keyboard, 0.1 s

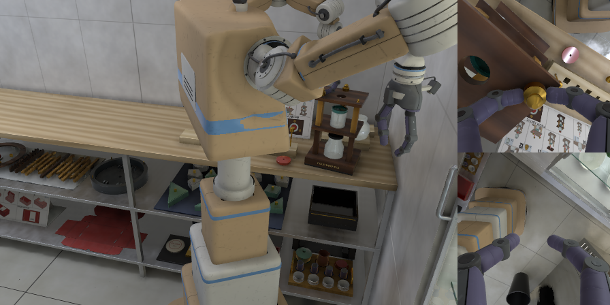R 354 418 770, 0 100 0, 30 0 -96, 33, tips 0 -25 146, 0 24 147. L 348 552 1408, 0 100 0, -96 0 -28, 21, tips 0 20 129, 0 -17 130. Base. Camera 838, 0 49 87, 100 0 0

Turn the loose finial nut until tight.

L> s1 e13 x15
